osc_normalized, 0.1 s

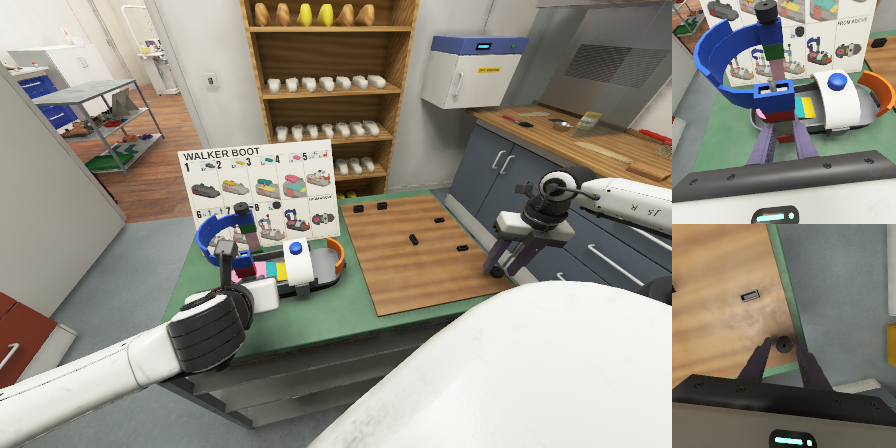R 191 -613 39, 0 0 -100, -75 -67 0, 47. L 477 -58 94, 67 -25 -70, -34 -94 0, 27. Base. Head -35 42. Camera 139 -48 523, 61 -42 -67, -57 -82 0

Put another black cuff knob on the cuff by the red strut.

[-0.001, -0.002, -0.021, 0.000, 0.000, 0.000, 0.26, 0.000, 0.000, 0.000, 0.000, 0.000, 0.000, 1.00, 0.000, 0.000, 0.000, 0.000, 0.000]
